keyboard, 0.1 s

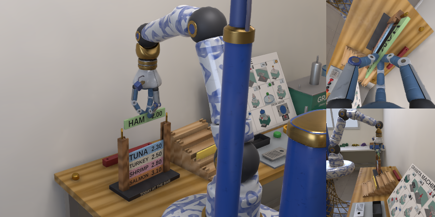R -45 609 1436, -1 100 -6, -69 3 72, 3, tips 0 -13 146, 7 5 144, -7 4 144. Base. Camera 865, 0 38 92, 100 -1 0

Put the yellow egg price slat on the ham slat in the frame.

> a1 f9 s1 x3
